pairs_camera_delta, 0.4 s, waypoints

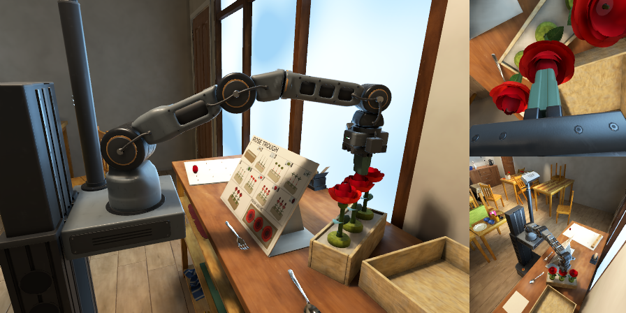R 342 33 739, 0 96 29, 99 -4 16, 0. Base. Camera 500, 0 -96 -28

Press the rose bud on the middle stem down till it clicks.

position x=+0 y=+10 z=+3 | base forward=+0 left=+0 turn_left=+0.0
